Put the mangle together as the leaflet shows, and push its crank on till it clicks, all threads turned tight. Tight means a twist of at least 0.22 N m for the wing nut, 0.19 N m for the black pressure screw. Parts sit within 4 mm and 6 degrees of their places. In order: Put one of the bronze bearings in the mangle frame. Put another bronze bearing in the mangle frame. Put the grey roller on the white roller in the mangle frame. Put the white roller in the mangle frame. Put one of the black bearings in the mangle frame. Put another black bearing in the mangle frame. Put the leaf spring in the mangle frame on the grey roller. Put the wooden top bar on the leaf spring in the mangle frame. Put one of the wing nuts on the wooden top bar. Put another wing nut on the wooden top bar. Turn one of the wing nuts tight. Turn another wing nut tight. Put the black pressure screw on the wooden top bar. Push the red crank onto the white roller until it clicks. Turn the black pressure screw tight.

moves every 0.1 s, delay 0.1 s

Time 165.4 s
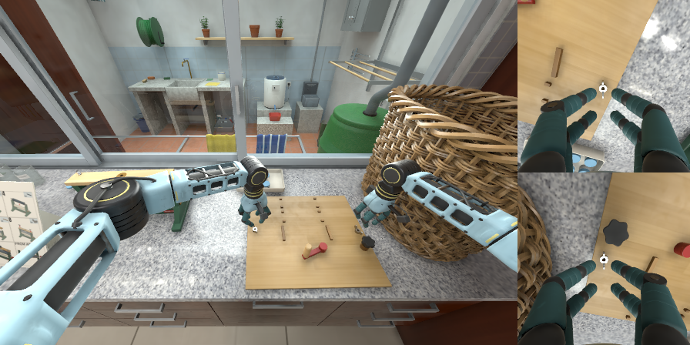C540 R596637342500600501404500472020t519482631i519518631m481518631r481482631e615574267 L495637344500600500407500463019t518518631i519482631m481482631r481518631e433567301

R498532500 L498532502e511513498
R498536500499500500500 L499536501e513516498
R499535498t500505500i500495500m500495500r500505500 L499536500500499500500t500496500i500505500m500505500r500495500e510518496
R499526498 L499527499e508513497
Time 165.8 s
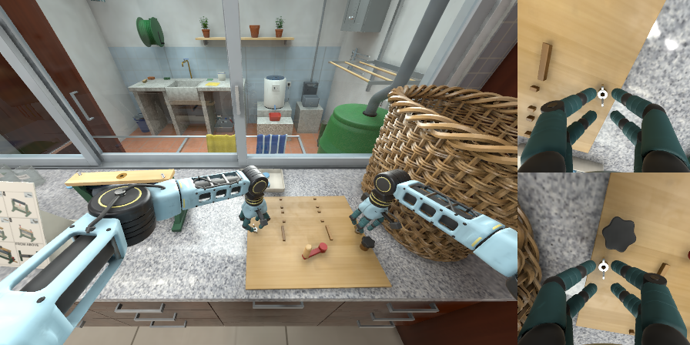C540 R596649342500600499404499472016t519484631i519516631m481516631r481484631e613578269 L495648345499600499408499462016t518516631i519484631m481484631r481516631e436572300

R499517498t500505500m500495500 L498518498t500496500i500505500m500505500r500494500
R499508499t500505500i500495500m500495500r500505500 L498509498t500496500i500505500m500505500r500494500
R498503499t500505500i500495500m500495500r500505500 Lt500496500i500505500m500505500r500494500
Rt500505500m500495500r500505500 L499501499t500496500i500505500m500505500r500494500
